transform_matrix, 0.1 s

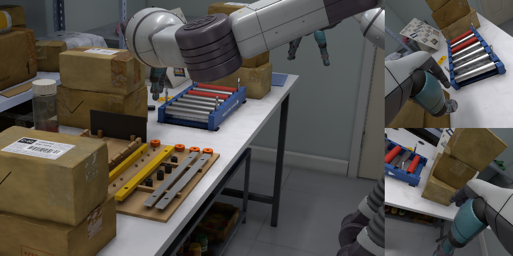R 304 -562 167, 0 0 -100, 94 -34 0, 119, tips 21 -14 152, 30 130 154, 6 130 155. L 708 -33 139, 1 -9 -100, -13 99 -9, 18, tips 22 -31 154, 23 -85 155, 9 -54 92. Base. Camera 146 1513 617, 26 -90 -34, -96 -29 3
right matrix: 0.341 0.940 0.002 0.304 0.940 -0.341 -0.002 -0.562 -0.001 0.002 -1.000 0.167; gripper: 0.119; thumb: 0.021 -0.014 0.152; index: 0.030 0.130 0.154; middle: 0.006 0.130 0.155
left matrix: -0.992 -0.125 0.008 0.708 -0.125 0.988 -0.090 -0.033 0.004 -0.090 -0.996 0.139; gripper: 0.018; thumb: 0.022 -0.031 0.154; index: 0.023 -0.085 0.155; middle: 0.009 -0.054 0.092
base: 0.000 0.000 0.000

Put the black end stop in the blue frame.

right matrix: 0.341 0.940 0.001 0.304 0.940 -0.341 -0.003 -0.562 -0.003 0.002 -1.000 0.167
left matrix: -0.988 -0.151 0.004 0.720 -0.151 0.984 -0.096 0.025 0.011 -0.095 -0.995 0.139; thumb: 0.022 -0.031 0.153; index: 0.022 -0.085 0.155
